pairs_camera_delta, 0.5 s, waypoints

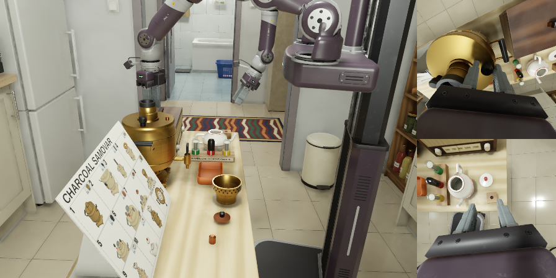R 128 -174 1527, -51 81 28, -11 -39 92, 46. L -194 -117 1188, -2 92 38, 55 -31 78, 33. Base. Camera 608, 2 -92 -38

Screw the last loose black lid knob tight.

L: position x=+1 y=-1 z=+1 rotation rx=+0.0 ry=-2.3 rz=-1.1 | base forward=+0 left=+0 turn_left=+0.0
